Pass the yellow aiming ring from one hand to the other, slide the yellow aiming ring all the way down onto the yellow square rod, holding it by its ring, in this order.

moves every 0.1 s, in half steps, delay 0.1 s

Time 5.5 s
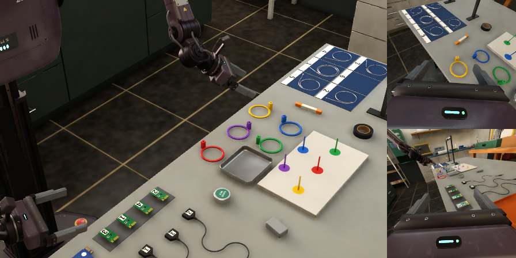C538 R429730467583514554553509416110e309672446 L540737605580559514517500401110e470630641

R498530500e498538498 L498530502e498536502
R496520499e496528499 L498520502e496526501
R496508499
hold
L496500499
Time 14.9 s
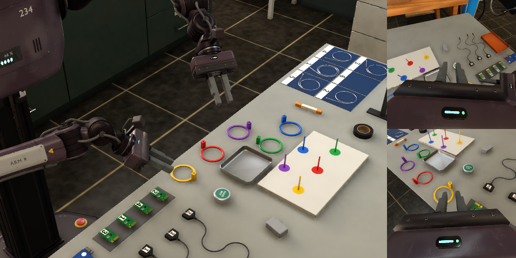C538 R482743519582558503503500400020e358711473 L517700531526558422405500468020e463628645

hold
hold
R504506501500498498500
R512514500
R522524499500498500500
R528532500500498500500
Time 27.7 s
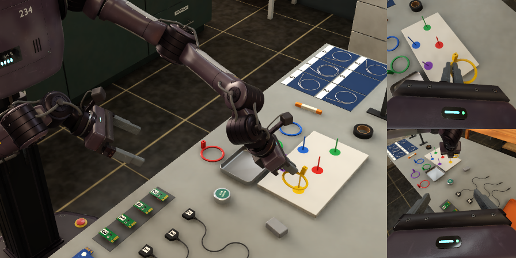C538 R466703492581557511515498401110e350711472 L561736508564575518522505403005e485679571

L496504501
L494502501
L494500499
L494500499
hold
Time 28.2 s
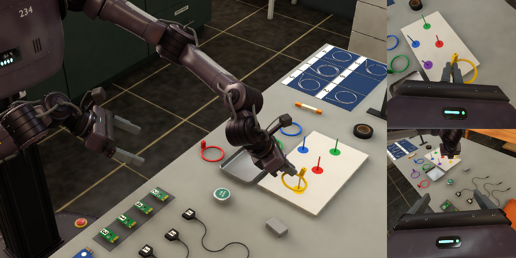C538 R466703492581557511515498401110e350711472 L561738508564575518522505403005e485679571

L494498501
L494498501
L494500501
L494502501501500496500
L494504501501500492500
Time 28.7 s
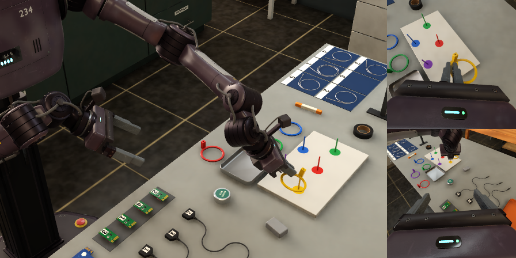C538 R466703492581557511515498401110e350711472 L561738507564575518522505403005e485679571

L496504501501500492500
L496504501501500492500
L496502501501500490500
L496504501502500488500
L496506501501500492500
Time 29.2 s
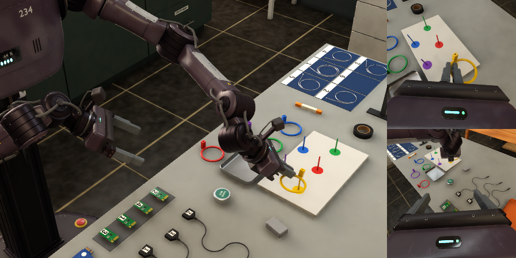C538 R466703492581557511515498401110e350711472 L560739508571568519522504403005e485679573

L496506501501500496500
hold
hold
hold
L496502499502500502500
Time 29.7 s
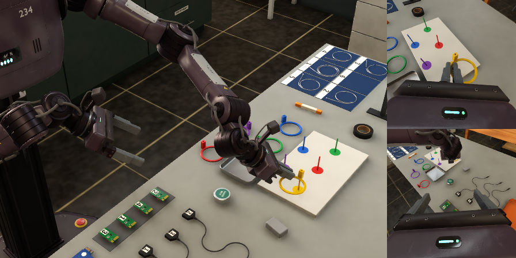C538 R466703492581557511515498401110e350711472 L560740508574565519522504403005e485679574

L496504499501498504500
L496504499
L496504499499500504500
L496502501
L496502501
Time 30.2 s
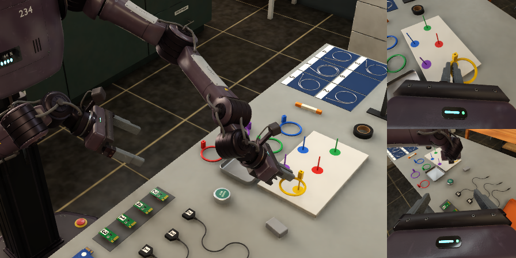C538 R466703492581557511515498401110e350711472 L560741507572566520523505403005e485680572

L496504501500500502500
L496502501
L496502501500500502500
L496504501499500504500
L496504501
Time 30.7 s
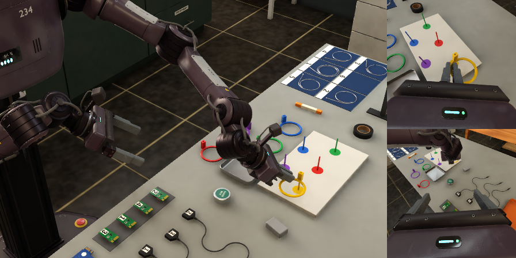C538 R466703492581557511515498401110e350711472 L560743507571567519522504403005e485680573

L496504501
L496504499502500502500
L496504499501500504500
L496504499
L496506501498500502500
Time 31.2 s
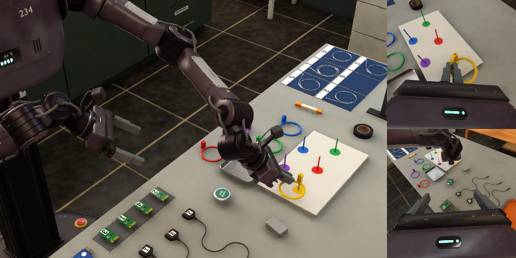C538 R466703492581557511515498401110e350711472 L560744507569569520522505403005e484680571

L496506501
L496506501500500502500
hold
L496498499
hold
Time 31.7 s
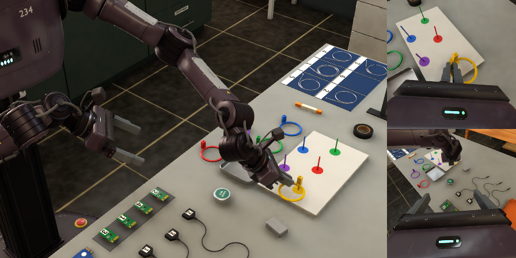C538 R466703492581557511515498401110e350711472 L560746507568570519522505403005e484680571

hold
L496502501500502502500
L496506501499502504500
L496508501499500504500
L496508499499500504500
L496508499
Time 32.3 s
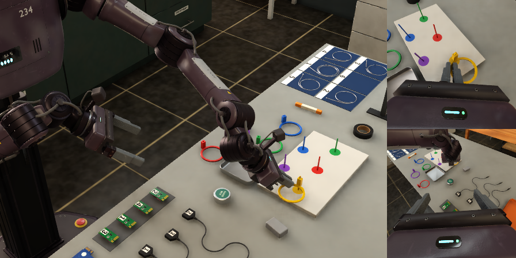C538 R466703492581557511515498401110e350711472 L560748507567572519522505402005e484680571

L496508499
L496508501500500502500
L496506501
L496504499
L496504499500500502500
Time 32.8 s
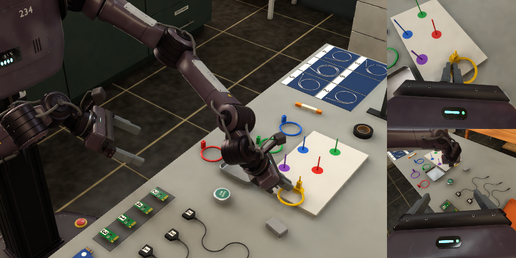C538 R466703492581557511515498401110e350711472 L560751507566573518521505402005e484681570

hold
hold
L496496501500500500511
hold
hold
hold
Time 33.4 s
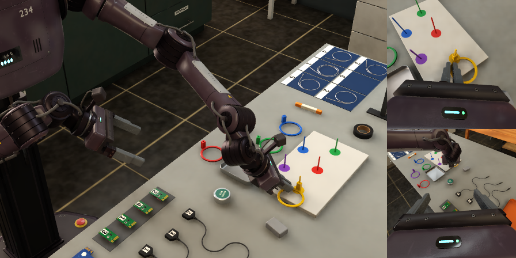C538 R466703492581557511515498401110e350711472 L560752507566573519521506402007e483681569

hold
L496494499
L494488499
L486474498
L474460495500500500539
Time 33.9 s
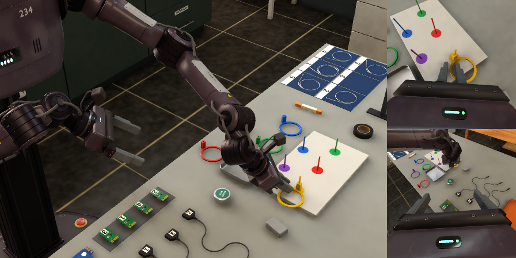C538 R466703492581557511515498401110e350711472 L560750507565573519521506402016e483681569

L467442494
L460430497500500500540
L455422502500500500540
L456420510502500500540
L462428515502500500540
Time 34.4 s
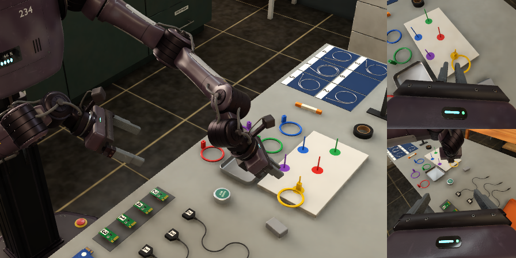C538 R466703492581557511515498401110e350711472 L551734506566573518521505402016e482684574

L469442518500498500540
L478460517500498500540e471534492
L484474512502500500540e480522497
L491486507502500500540e492508497
L496494501500498500536
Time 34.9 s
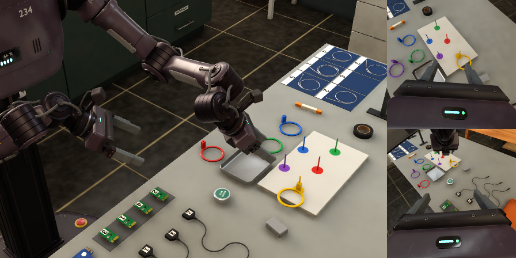C538 R466703492581557511515498401110e351711472 L544721510566573518521505402074e474694572

hold
hold
hold
hold
hold
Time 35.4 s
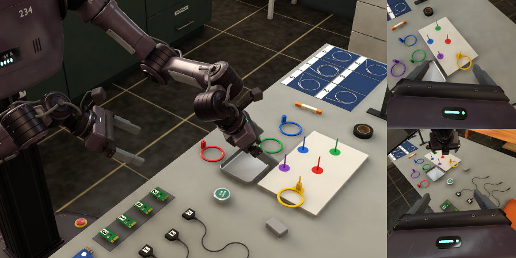C538 R466703492581557511515498401110e351711472 L544720510565574518522505402110e474695572

hold
hold
hold
hold
hold
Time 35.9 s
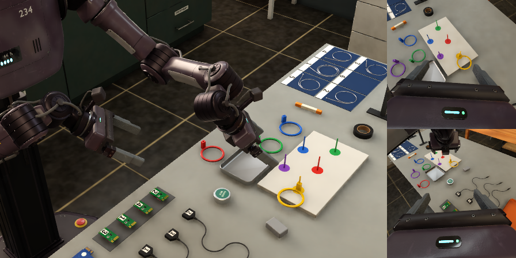C538 R466703492581557511515498401110e351711472 L544720510565573518522505402110e474695572

done
